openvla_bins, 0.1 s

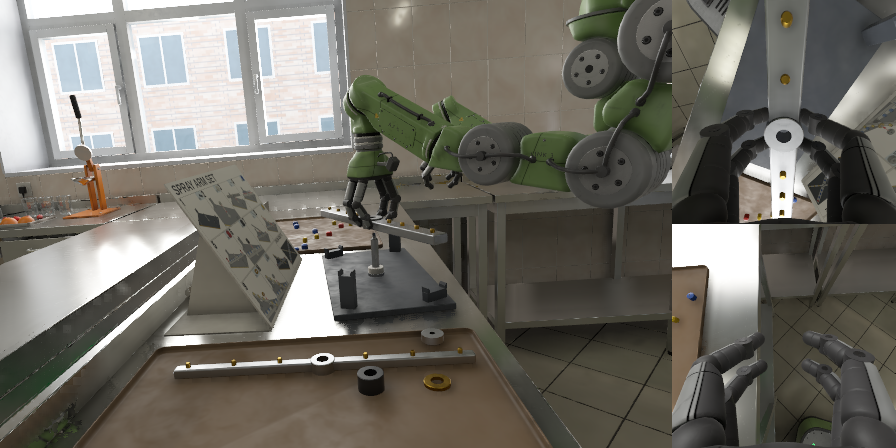R 326 -135 1394, 9 65 75, 100 -6 -6, 42, tips 18 -29 147, 18 29 147, -18 29 147, -18 -29 146. L 80 -8 955, 8 98 20, -87 16 -47, 27, tips 18 22 146, 18 -22 146, -18 -22 146, -18 22 146. Base. Camera 327, -7 -98 -20

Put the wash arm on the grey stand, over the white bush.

128 128 128 128 128 128 85 128 128 128 128 128 128 128 128 128 128 128 128 129 132 129 128 129 128 26 128 128 128 128 128 128 128 128 128 128 128 128 128 128 128
